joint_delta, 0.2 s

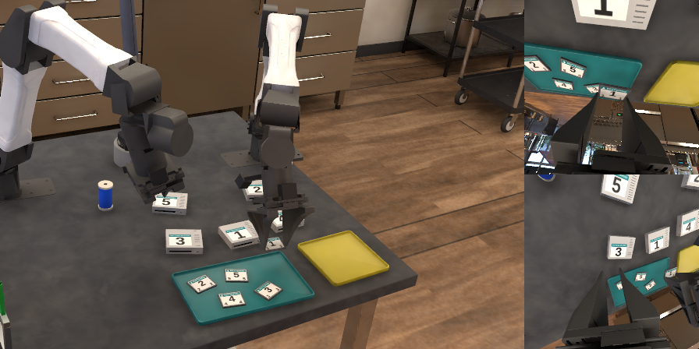R joints 30 18 85 68 76 31, 335 -70 125, 2 29 -96, -1 96 29, 24. L joints 26 21 95 36 101 20, 461 122 63, 50 -3 -87, 6 100 1, 42. Camera 1405 -461 857, -75 43 -51, 44 89 11

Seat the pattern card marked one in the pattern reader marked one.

R485510529399391503500 L487451519507436385497
